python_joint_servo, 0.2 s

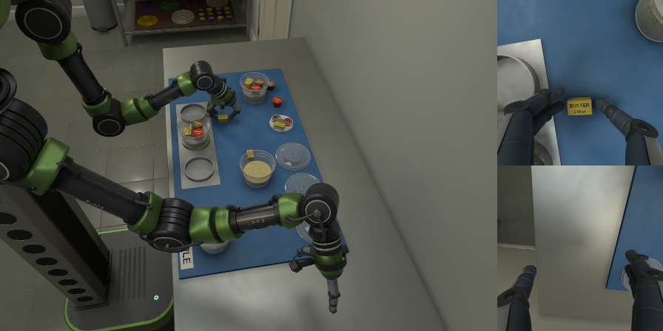R joints 13 38 79 -36 -97 -125, 665 -421 149, 0 0 -100, -20 98 0, 126, tips 0 -75 146, 12 74 147, -12 74 147. L joints 6 2 113 1 -77 155, 524 300 35, -1 26 -97, 97 -23 -7, 45, tips 0 31 145, 12 -30 147, -12 -30 147. Torso joints 629. Base. Camera 429 -709 985, 12 61 -78, 98 -17 2
right.servo_j([0.224, 0.665, 1.385, -0.635, -1.687, -2.190])
right.gripper.move(0.126)
right.move_thumb(0.000, -0.075, 0.146)
right.move_index(0.012, 0.074, 0.147)
right.move_middle(-0.012, 0.074, 0.147)
left.servo_j([0.101, 0.034, 1.970, 0.013, -1.338, 2.708])
left.gripper.move(0.045)
left.move_thumb(0.000, 0.031, 0.145)
left.move_index(0.012, -0.030, 0.147)
left.move_middle(-0.012, -0.030, 0.147)
torso.move(0.629)
base.move(0.000, 0.000, 0.000)

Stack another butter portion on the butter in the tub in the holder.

left.servo_j([0.102, 0.034, 1.969, 0.014, -1.337, 2.707])
left.gripper.move(0.040)
left.move_thumb(0.000, 0.027, 0.146)
left.move_index(0.012, -0.026, 0.147)
left.move_middle(-0.012, -0.026, 0.147)
